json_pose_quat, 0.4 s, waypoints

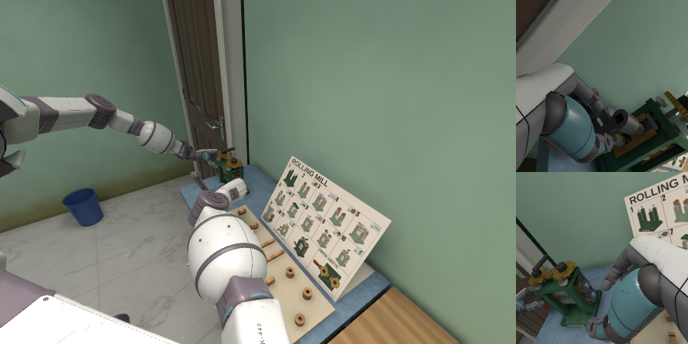R 577 66 200, 7 84 -54, 100 -9 0, 31, tips 22 23 153, 22 93 155, 9 54 92. L 705 403 79, -1 -98 -17, -100 1 0, 12, tips 21 -40 153, 34 -72 155, 9 -73 155. Camera 311 -566 721, 46 70 -56, 83 -55 -1
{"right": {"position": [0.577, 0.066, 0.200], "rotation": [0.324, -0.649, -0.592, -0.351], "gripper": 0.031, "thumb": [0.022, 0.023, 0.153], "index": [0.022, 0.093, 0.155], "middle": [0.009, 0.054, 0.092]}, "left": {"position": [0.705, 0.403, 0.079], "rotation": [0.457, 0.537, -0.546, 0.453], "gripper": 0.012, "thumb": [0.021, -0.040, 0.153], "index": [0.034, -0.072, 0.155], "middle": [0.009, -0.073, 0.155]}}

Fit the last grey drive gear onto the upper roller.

{"right": {"position": [0.578, 0.066, 0.201], "rotation": [0.324, -0.644, -0.597, -0.350], "thumb": [0.022, 0.022, 0.153], "index": [0.021, 0.093, 0.155], "middle": [0.009, 0.054, 0.093]}, "left": {"position": [0.707, 0.395, 0.081], "rotation": [0.440, 0.547, -0.545, 0.458], "gripper": 0.000, "thumb": [0.025, -0.066, 0.144], "index": [0.032, -0.059, 0.150], "middle": [0.008, -0.059, 0.148]}}
